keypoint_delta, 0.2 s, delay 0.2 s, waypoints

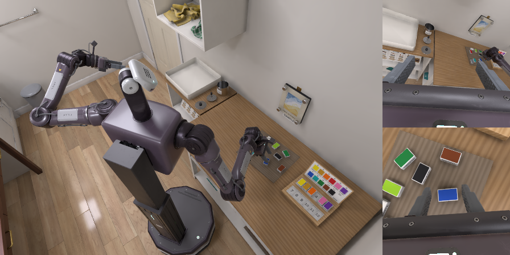R 319 1189 691, 47 85 -23, -43 0 -90, 54. L -463 718 1035, 84 48 24, 44 -36 -82, 110. Base. Camera 1260, -9 78 62, 99 11 0

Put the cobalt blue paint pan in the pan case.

R500533499 L500500500500500500500500500 B500500500
